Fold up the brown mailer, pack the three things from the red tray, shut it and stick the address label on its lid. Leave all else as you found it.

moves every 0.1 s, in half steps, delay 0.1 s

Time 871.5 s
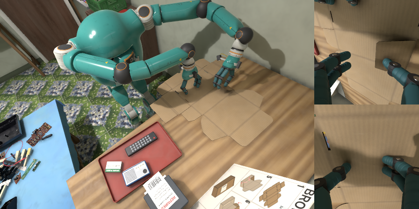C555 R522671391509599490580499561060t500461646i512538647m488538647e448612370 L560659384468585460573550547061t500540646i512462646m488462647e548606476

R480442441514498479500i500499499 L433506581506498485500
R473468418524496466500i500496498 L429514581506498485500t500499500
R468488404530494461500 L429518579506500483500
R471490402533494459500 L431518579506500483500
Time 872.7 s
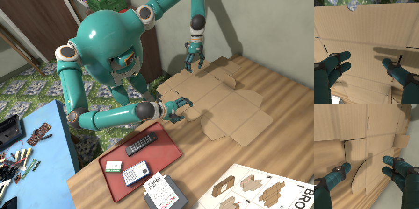C555 R509657346566566536548426548060t500461646i512538647m488538647e398631330 L531662420493594466582525552060t500539646i512462646m488462647e537586512

R500504500 L500504500
R500512500 L498528500
R504520500 L498554500500498500500
R506526501 L498548500
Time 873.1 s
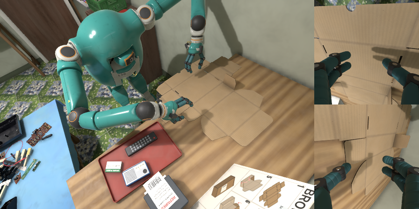C555 R509658346566566536548427548060t500461646i512538647m488538647e398632331 L531664420493594466582525552060t500539646i512462646m488462647e537587512

R504526500 L500526500
R502524500 L500518502
R506522503e504506502 L498518502
R517516510e513500506
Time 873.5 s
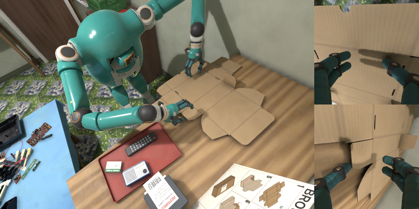C555 R510663346565566536548427548060t500461646i512538647m488538647e398634332 L530672421493594466581525552059t500539646i512462646m488462647e539590510

R528506519 L500504500
R532498524
R530500523
R521500514 L500492498t500501499
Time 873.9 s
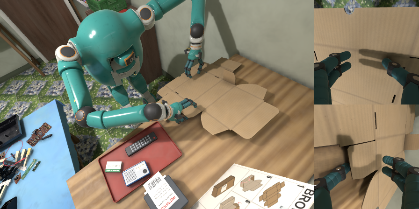C555 R516665350565566536548427548060t500461646i512538647m488538647e405634334 L530673421493594466581525552059t500539646i512462646m488462647e539591510

L502480496
L519468478506498497500t500501500
L537464456515498492500
L551476435519496488500e537540418
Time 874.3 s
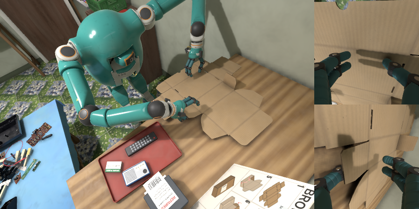C555 R518665351565566536548427548060t500461646i512538647m488538647e406634335 L532669419494594468581523553060t500539645i512462646m488462647e539591509

L559496424522494486500t500499500e538542396
L559508424522496486500
L552518433520496486500
R500496500 L533534459513496491500
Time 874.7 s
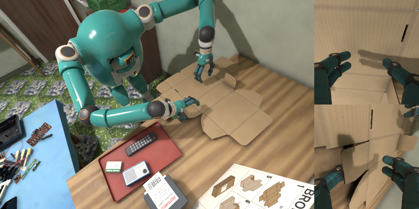C555 R518665351565566536548427548060t500461646i512538647m488538647e406634335 L544667404503598483581507558060t500539645i512462646m488462647e547600488

R500490500 L512546485
R506476505498500504500 L504534500500500498500
R515464512495502508500 L500514502
R526466517493502509500
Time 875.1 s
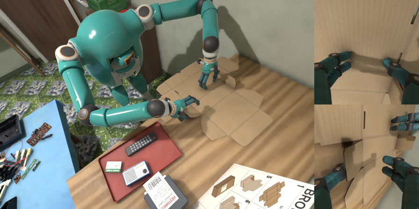C555 R519661352564568535550428549061t500460646i512538647m488538647e408631335 L549673398507599488580501560060t500539645i512462646m488462647e548605479

R532472522491502511500 Li500500501
R536478524490502513500t500502499
R538486524490502513500 Li500499502
R538492524490502513500
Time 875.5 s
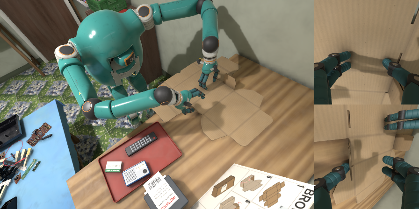C555 R525656357558576530556436552061t500460645i512538647m488538647e419623339 L549673398507599488580501560060t500539645i512462646m488462647e548605479

R538498524490502513500t500502500
R537502526491502511500t500502500 Li500499502
R535508526493502509500 Lt500500501
R534512522495502506500e536484534
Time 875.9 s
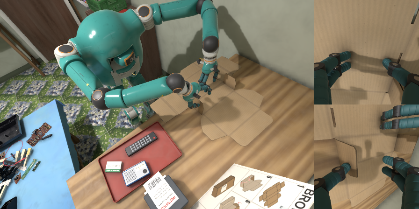C555 R533656362551582524563445555060t500460645i512538647m488538647e431618347 L549673398507599488580502559060t500539645i512463646m488462647e548605479

R532518520t500502500
R528522519498500502500 Li500498502
R524528517498500502500 L502516502502500498500
R521532514498500502500
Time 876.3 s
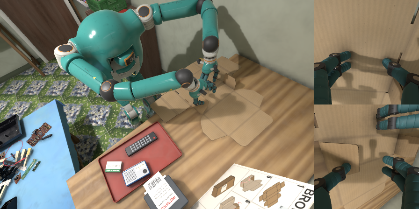C555 R539659366550584522564447556060t500461645i512538647m488538647e436617352 L549673398507599488580501559060t500539646i512463646m488462647e548605479

R517534510498500502500
R511524505t500501501
Lt500500499
Rt500499501 Li500497501
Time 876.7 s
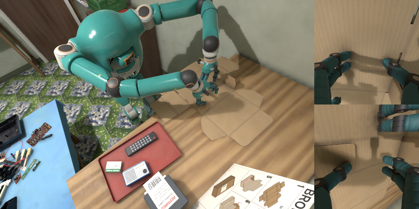C555 R542665369548585521565449556058t500463645i512538647m488538647e439618358 L549673398507599488580501559060t500539646i512463647m488462647e548605479

hold
R502502500t500497501
R494466497500502500500
R484426496500506500500
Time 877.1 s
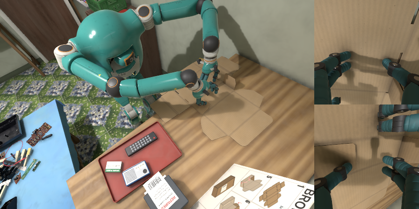C555 R542664369548585521565450556058t500463646i512538647m488538647e439618358 L549673398507599488580502559059t500539645i512462646m488462647e548605479

R466430516500520502500t500498500 Li500497502
R449470545499534506500t500499499e466478458 Lt500501501
R439494564499544508500t500500499e472478467
R434502571499550508500e488480485
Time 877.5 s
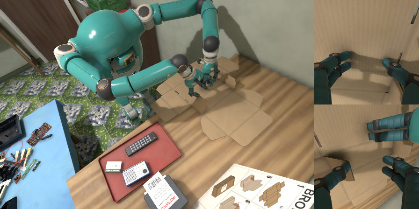C555 R533653375549587510576452544061t500460646i512538647m488538647e434612350 L549673398507599488580502559060t500539645i512462646m488462647e548605479

R429508579501556510500e500484500 Li500496502
R428508583501558510500e516484518
R428510583499556510500e529486531
R430510583499556510500e537490544
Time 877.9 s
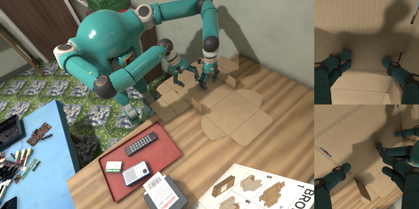C555 R517654392543590490590458509060t500461645i512538647m488538647e434608349 L549673398507599488580502559059t500539646i512462647m488462647e548605479

R439516582499558508500e544498557
R455524581500558502500 Lt500500499
R464534585498556496500
R473540583497556490500e545512587
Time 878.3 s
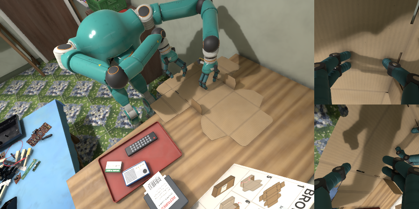C555 R503660412532590471585459466060t500461645i512538647m488538647e445610366 L549673398507599488580502559060t500539645i512462647m488462647e548605479

R480548568499548490500e536502578 Li500495501
R494562540499532494500e520516553
R507560507500516498500e507528523
R521538478e496518496 Lt500500501
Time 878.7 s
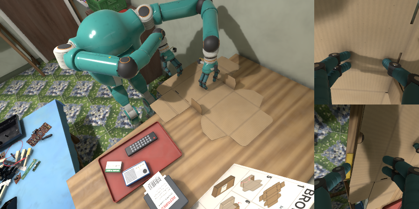C555 R501671421528588462572455447060t500461645i512538647m488538647e450611377 L549673398507599488580502559060t500539645i512462646m488462647e548605479

R524502468 L500514502
R517466476 Li500496502
R514448483
R514446481t500504500
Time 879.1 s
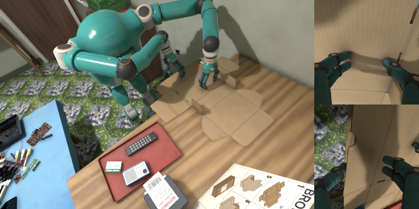C555 R505667416527589462571455446065t500456645i512538647m488538647e450610375 L549673398507599488580502560060t500539646i512461647m488462647e548605479

R519452476t500507500
R523458470t500509500 Li500497502
R526464467t500510500
R526470465t500511500 Lt500501499i500498501
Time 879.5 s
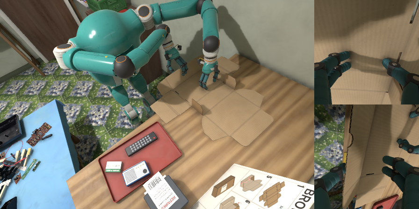C555 R508658411527589463572455446064t500457646i512538647m488538647e449606373 L549673398507599488580502560060t500539646i512461647m488462647e548605479

R528476463
R530482461t500509499
R529490461e497486492
R531498459t500508499 Li500498501
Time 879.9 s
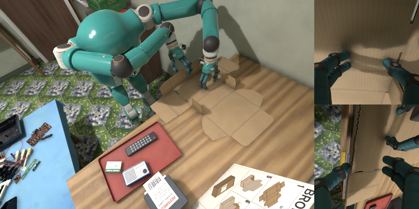C555 R513655405527589463572455446060t500461646i512538647m488538647e448604371 L549673398507599488580502560061t500540645i512461647m488462647e548605479

R531504459
R529510461t500506499
R526518465 Li500499501
R524524466
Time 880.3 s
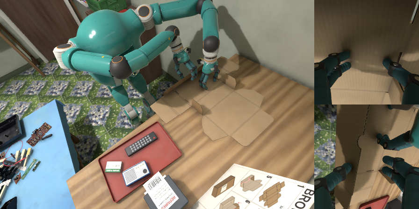C555 R518656397527589463572455446058t500463645i512538647m488538647e447604369 L549673398507599488580502560061t500540645i512461647m488462647e548605479

R521522472t500504500
hold
Rt500503500
hold
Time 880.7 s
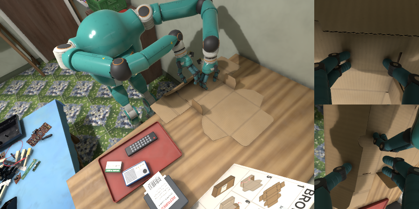C555 R521659394527589463572456446059t500462645i512538647m488538647e447606369 L549673398507599487580502560061t500540645i512461646m488462647e548605479

Rt500503500 Lt500499501i500500502
R493492509t500496500i500507500m500507500
R469464541t500491500i500510500m500510500
R448448567498496500500t500488500i500509500e503466508
R439454576500490504500t500489500e503468510 Li500500501
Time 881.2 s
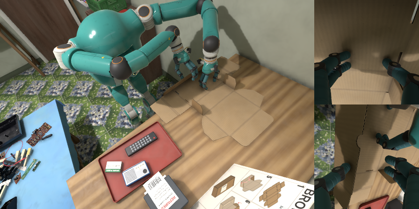C555 R517654400528589463572455446070t500457645i512545647m488544647e447604369 L549673398507599488580502560060t500539646i512462647m488462647e548605479

R441472562501476510500t500494500e500480502
R452488533502456516500t500499500
R463498506504446523500
R468502494503442525500
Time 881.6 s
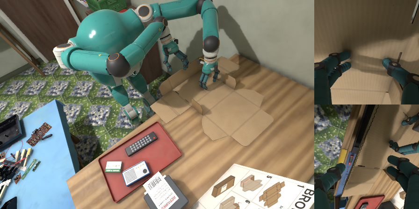C555 R504648411528592472588464470080t500450645i512548647m488547647e445599366 L549673398507599488580502560060t500539646i512462647m488462647e548605479

R470502495503440525500 Lt500500499
R470502495504442523500
R470502495504442523500
R471502493502442522500
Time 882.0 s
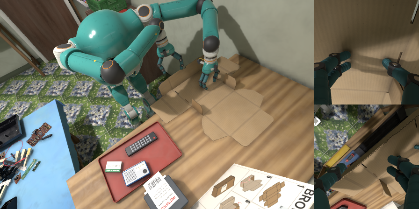C555 R498649410522596484597478507080t500451645i512548647m488547647e442600360 L549673398507599488580502560060t500539645i512462647m488462647e548605479

R472502495502442522500
R472502495504442523500 Lt500500501i500500501
R474510495504444523500
R474524495502446522500
